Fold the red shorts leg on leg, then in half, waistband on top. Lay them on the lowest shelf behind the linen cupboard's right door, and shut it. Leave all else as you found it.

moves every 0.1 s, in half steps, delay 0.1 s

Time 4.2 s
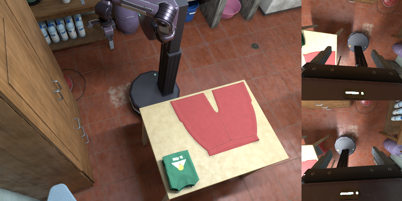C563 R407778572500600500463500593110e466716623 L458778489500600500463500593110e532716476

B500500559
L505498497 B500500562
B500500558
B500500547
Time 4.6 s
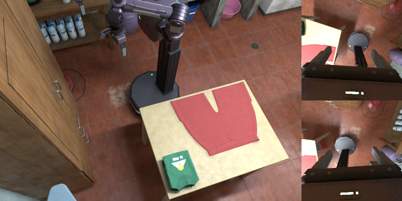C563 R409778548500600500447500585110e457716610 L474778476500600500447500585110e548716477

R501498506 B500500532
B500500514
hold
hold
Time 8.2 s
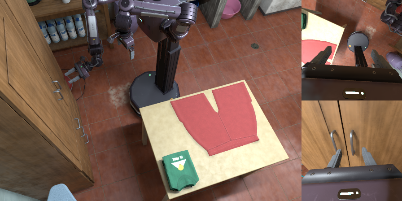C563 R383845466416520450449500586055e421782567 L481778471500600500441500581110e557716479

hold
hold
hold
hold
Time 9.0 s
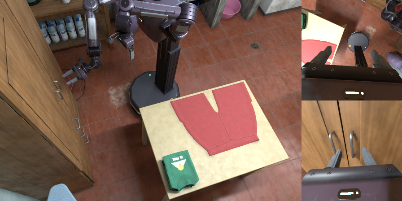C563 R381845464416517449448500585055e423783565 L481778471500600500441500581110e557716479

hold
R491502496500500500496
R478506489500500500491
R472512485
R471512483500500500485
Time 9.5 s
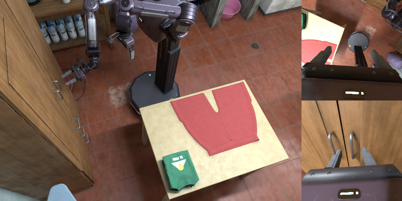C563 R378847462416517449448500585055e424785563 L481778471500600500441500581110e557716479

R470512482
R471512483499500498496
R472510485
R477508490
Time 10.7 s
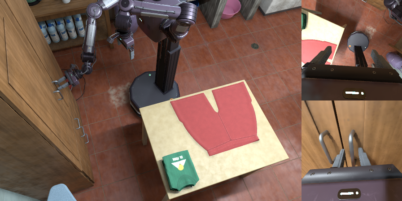C563 R368851456416518449448500585035e427790558 L481778471500600500441500581110e557716479

hold
hold
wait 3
R505498502500498500500
R509498504
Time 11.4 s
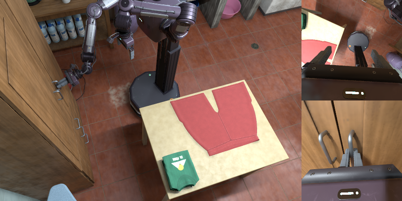C563 R368851456416518449448500586010e427790559 L481778471500600500441500581110e557716479

R514498506500496500500
R518498509500494500500
R523498510500492500500
R527498513500492500500
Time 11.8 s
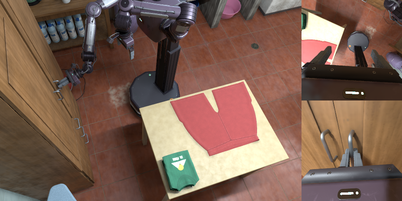C563 R370851457417517447446500584010e426789560 L481778471500600500441500581110e557716479

R532498515500490500500
R537496519500488500500
R542496524500486500500
R544496524500486500500
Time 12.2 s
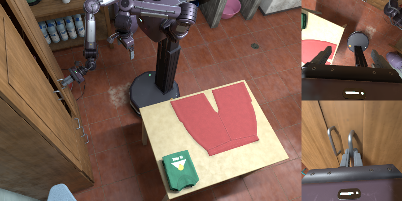C563 R377851460422517440440500580010e423784564 L481778471500600500441500581110e557716479

R546496528500484500500
R549496533500484500500
R551496537500482500500
R551498541500482500500
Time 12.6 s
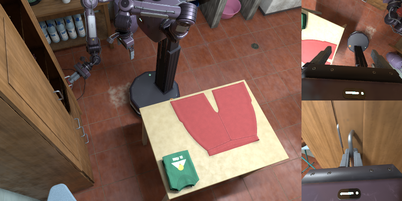C563 R388851466430517431430500571010e422776567 L481778471500600500441500580110e557716479

R550498544502480499500
R547498548502480499500
R546498550500482500500
R544498554498482501500
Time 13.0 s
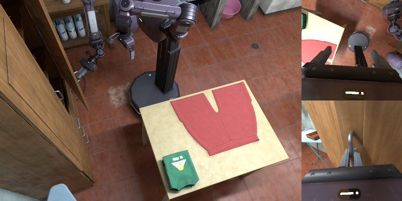C563 R401851476443518420418500558010e417776578 L481778471500600500441500580110e557716479

R540498556498484501500
R538498557498484501500
R536498560500484500500
R532498562500484500500
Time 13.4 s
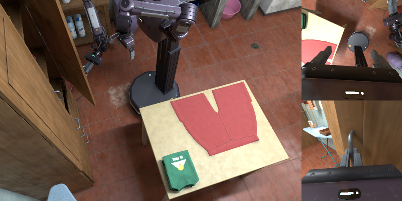C563 R412851488455517412411500545010e413782594 L481778471500600500441500580110e557716479

R529498564500486500500
R525498566498486501500
R522498568498488501500
R520498569498488501500
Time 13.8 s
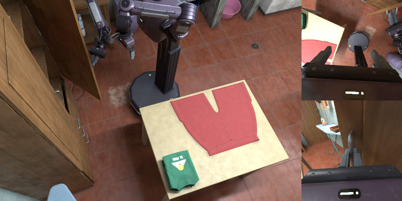C563 R419851499466517407406500534010e412786607 L481778471500600500441500580110e557716479

R514498567500490500500
R509498565500492500500
R502498551498496501500
R492498529498500501500
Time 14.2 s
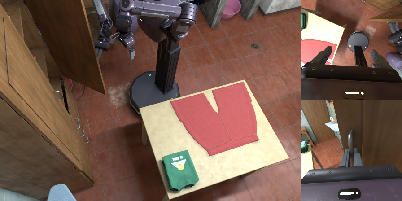C563 R426851512477517404403500524010e416788627 L481778471500600500441500581110e557716479

hold
hold
hold
R487498514500502500500
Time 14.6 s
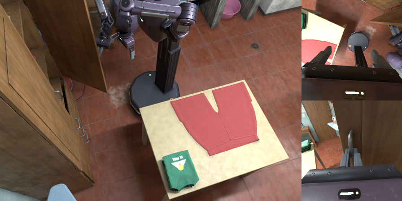C563 R427851515478517404402500522010e418788631 L481778471500600500441500581110e557716479

R495500530
R500502547502502499500
R505502561503498501500
R505502570500494500500
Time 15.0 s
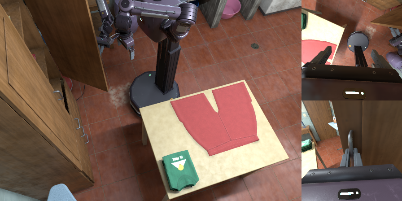C563 R429851521480517403402500520010e423788641 L481778471500600500441500581110e557716479

R504502572500494500500
R501502572502494499500
R499502568502494499500
R498502566500494500500
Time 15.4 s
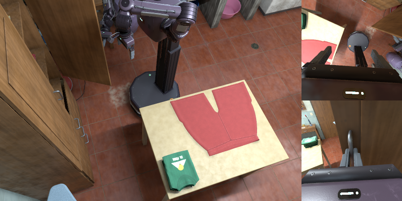C563 R431851534487517402401500513010e435788656 L481778472500600500441500581110e557716479

R497502567500496500500
R494502566502496499500
R492502567502496499500
R490502568502496499500
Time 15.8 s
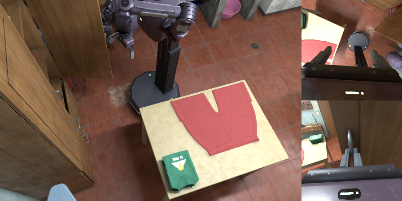C563 R432851550494517402400500506010e458786672 L481778472500600500441500581110e556716479

R489502566502496499500
R488502565502496499500
R486502564502496499500
R484502565500496500500
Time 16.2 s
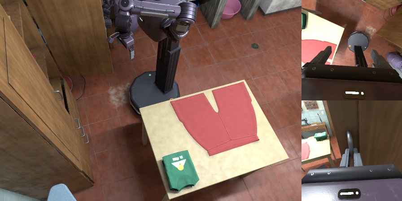C563 R431851562499517401400500501010e467783675 L481778472500600500441500581110e556716479

R481502564500498500500
R479502563503498501500
R479502563503498501500
R477502559502498499500
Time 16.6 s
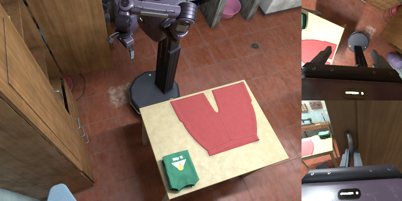C563 R428851576503516401400500497010e472779677 L481778472500600500441500581110e556716479

R478502554
R478502550502500499500
R479502547502498499500
R481502541502498499500
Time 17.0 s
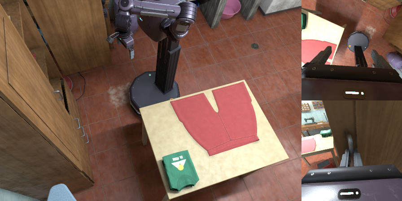C563 R423851589506516402400500494010e473777677 L481778472500600500441500581110e556716479

R484502533502498499500
R486502525502498499500
R490502519502498499500
R493502513
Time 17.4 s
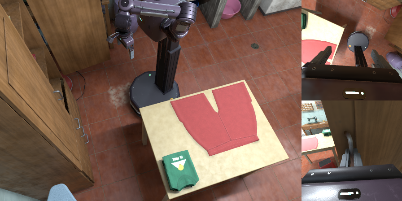C563 R420851596509516402400500490010e472777677 L481778472500600500441500581110e557716479

hold
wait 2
R502498499500500500500
hold
hold
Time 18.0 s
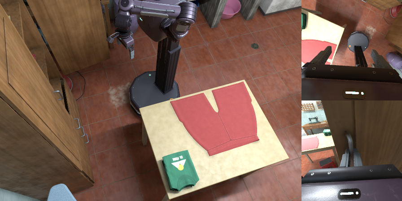C563 R419851597510516402401499490010e472777677 L481778472500600500441500581110e557716479

hold
R504498498
hold
hold
hold
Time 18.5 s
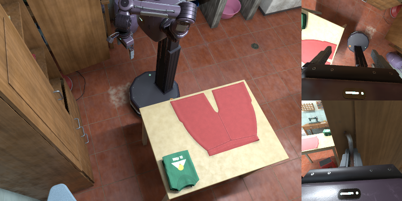C563 R419851596510516402401499490010e472777677 L481778472500600500441500580110e557716479

R503498501500500500535
hold
hold
hold
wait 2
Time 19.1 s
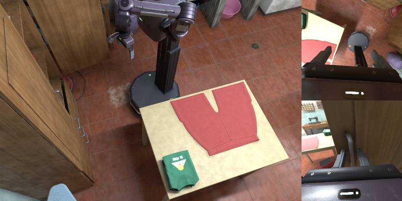C563 R419851597510516402401499490045e472777677 L481778472500600500441500580110e557716479

hold
hold
R501498506
R494494537502502499500
R490490564502502499504
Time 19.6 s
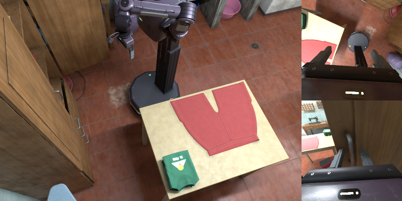C563 R419850598510516402400500490045e472777677 L481778472500600500441500581110e557716479

R498490566503502501500
R509492552505506502521
R518498534513512500500
R527506522520518499524
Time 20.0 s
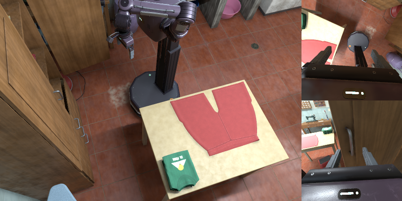C563 R418849611505520402400500494065e476774677 L481778472500600500441500581110e557716479

R534510518521522498500
R538514521521522498518
R541518522521520498500
R542522521520518499513
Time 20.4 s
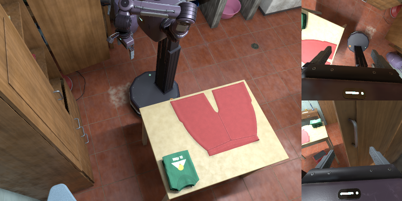C563 R425852616491536407401501511098e487764676 L481778471500600500441500580110e557716479

R541524519518518500500
R538522516515514499500
R524512508509508500500
hold
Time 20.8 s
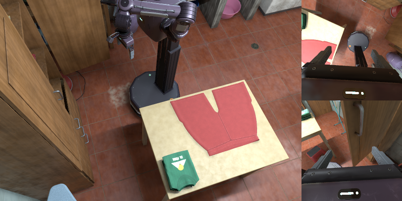C563 R433857620480547414403500522110e494756673 L481778472500600500441500581110e556716479

hold
hold
R503498501
hold
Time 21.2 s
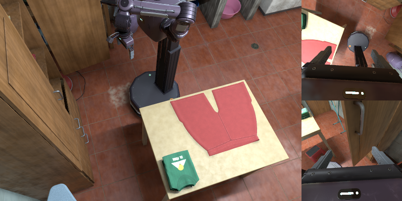C563 R433857620480548414403500523110e495756673 L481778472500600500441500581110e556716479

R506498499
R508498498
hold
hold
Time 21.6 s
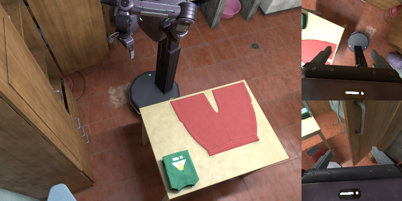C563 R434857620480548414403500523110e495756673 L481778472500600500441500581110e557716479

hold
B496501500
B487504500
B475508500
R513496502 B463511500
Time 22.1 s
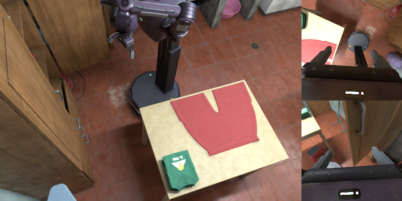C563 R435857620480548414403500523110e498756674 L482779472501600500441500581110e559716480

B453514499
B446516499
R503498501500500500500 B442518500
B441518500
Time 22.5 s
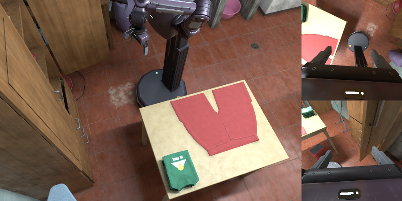C563 R460857629479548414403500523110e524755683 L506778481500600500441500581110e585716489

B443517499
R498500496 B447516499
B455514500
B464511500
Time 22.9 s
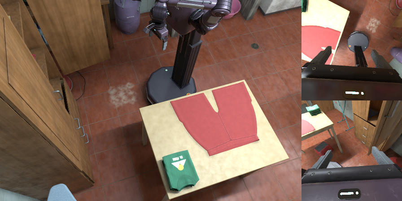C563 R484857637480548414403500523110e546756691 L530778490500600500441500581110e607716497

B475507500
B487504500
B497501502
B501500508
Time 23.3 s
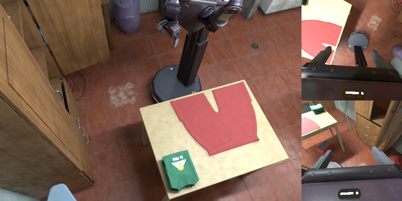C563 R494857641479548414403500523110e553756694 L540778493500600500441500581110e614716499

B501501517
B500502525
B500502532
B499502540
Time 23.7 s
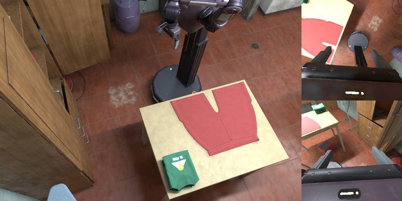C563 R489858635484548414402500519110e549756691 L542779489501600500437500578110e618716500

B499503547
B499503554
B500503559
B500503565
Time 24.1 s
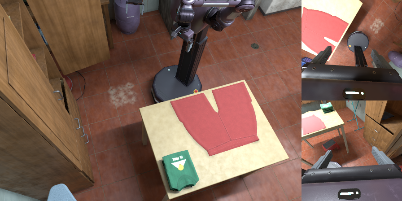C563 R486857620496548412400500505110e536756683 L559778483500600500427500568110e632716504

B500504569
B500504573
B499504576
B499504579
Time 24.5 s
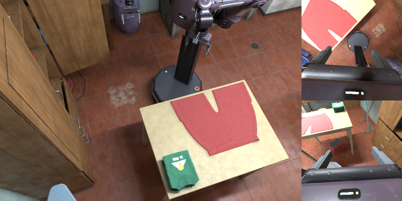C563 R482857595515548413401500484110e518755668 L582778477500600500414500551110e650716513

B499505580
B500505581
B500504581
B500504580
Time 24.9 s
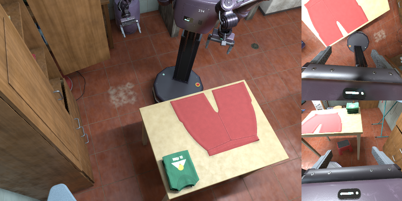C563 R486857567535548420408500460110e503756646 L612778477500600500404500529110e668716528

B499504578
B499504576
B499504572
B500504568
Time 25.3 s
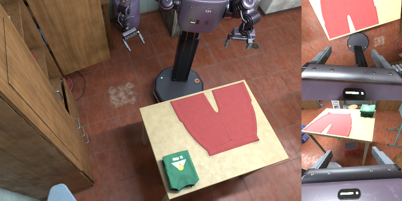C563 R496857540554548431421500439110e493756621 L640778483500600500400500505110e682716546

B500504563
B500503557
B500503551
B500502545
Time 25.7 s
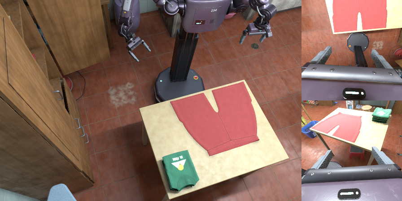C563 R508857521566548442434500425110e490756600 L661778493500600500401500485110e690716563

B499502537
B499502529
B500501522
B500500514
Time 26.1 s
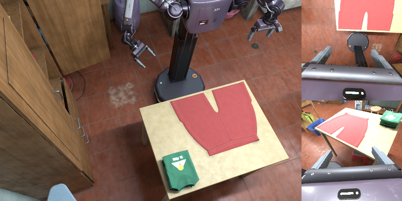C563 R517857511573548451444500417110e490756587 L672778501500600500404500474110e693716575

B500500506
hold
hold
hold
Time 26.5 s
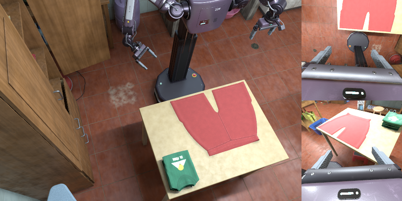C563 R520857508574548453446500416110e490756584 L674778503500600500404500471110e693716577

hold
hold
B500505495
B501515485
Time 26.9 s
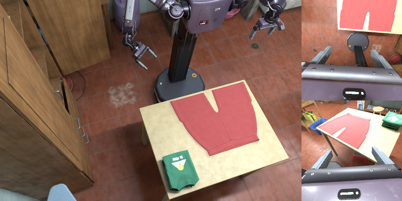C563 R520857509574548452446500416110e490756585 L675778503500600500404500471110e694716577

B502526474
B503537464
B504546455
B505553448
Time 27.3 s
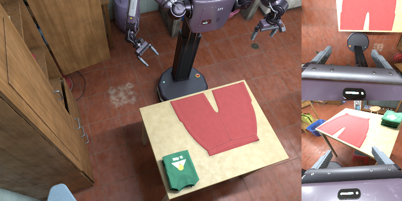C563 R523857517570548447440500420110e500755594 L677778500500600500402500478110e703716573

B505557443
B506560439
B507561438
B507560440
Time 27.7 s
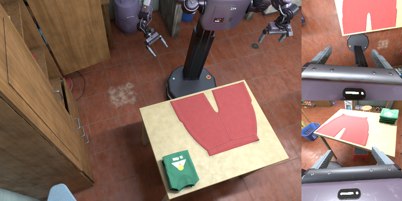C563 R539857536560548436427500432110e528755616 L688778493500600500400500495110e723716559

B506556443
B505551449
B504544457
B503535465
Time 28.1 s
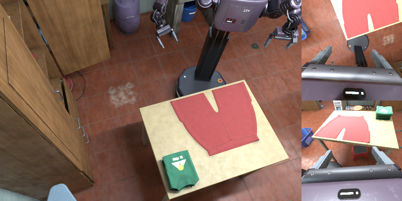C563 R558857552547548426415500447110e565756634 L696778482500600500401500514110e744716539

B502524475
B501513486
hold
hold
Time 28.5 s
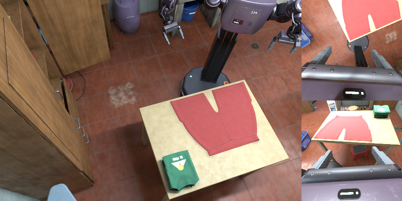C563 R565857557541548423412500453110e574756638 L698779477500600500402500521110e749716533

hold
hold
hold
hold
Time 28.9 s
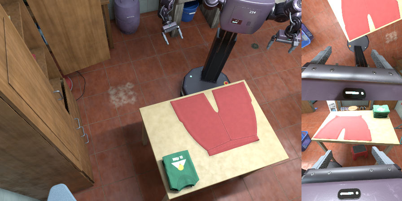C563 R563857558542548423412500453110e574756638 L696778478500600500402500521110e749716533

hold
hold
hold
hold
